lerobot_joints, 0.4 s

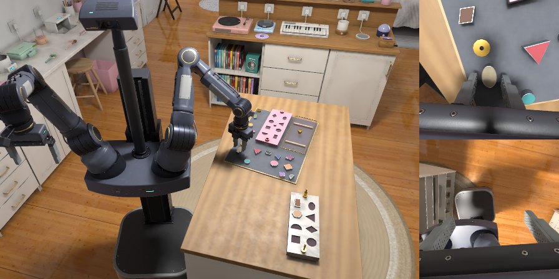R joints -12 11 14 67 -22 111 20, 395 -204 1284, 0 0 -100, 0 -100 0, 110. L joints 9 -49 -75 126 -59 59 78, -50 467 922, 0 0 -100, 69 72 0, 38. Torso joints 530. Base. Camera 1144 317 1983, -76 1 -65, 2 100 -1
{"right_j1.pos": -12.2, "right_j2.pos": 10.6, "right_j3.pos": 14.0, "right_j4.pos": 66.9, "right_j5.pos": -21.9, "right_j6.pos": 110.6, "right_j7.pos": 19.9, "right_grip.pos": 100, "left_j1.pos": 9.3, "left_j2.pos": -48.8, "left_j3.pos": -74.7, "left_j4.pos": 126.1, "left_j5.pos": -58.7, "left_j6.pos": 59.4, "left_j7.pos": 77.9, "left_grip.pos": 34, "t1.pos": 530.3, "forward.pos": 0.0, "left.pos": 0.0, "turn_left.pos": 0.0}

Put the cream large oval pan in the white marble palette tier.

{"right_j1.pos": -12.2, "right_j2.pos": 10.6, "right_j3.pos": 14.0, "right_j4.pos": 66.9, "right_j5.pos": -21.9, "right_j6.pos": 110.6, "right_j7.pos": 19.9, "right_grip.pos": 100, "left_j1.pos": 7.4, "left_j2.pos": -48.4, "left_j3.pos": -78.0, "left_j4.pos": 126.9, "left_j5.pos": -60.7, "left_j6.pos": 56.9, "left_j7.pos": 79.7, "left_grip.pos": 34, "t1.pos": 530.4, "forward.pos": 0.1, "left.pos": 0.0, "turn_left.pos": 0.0}
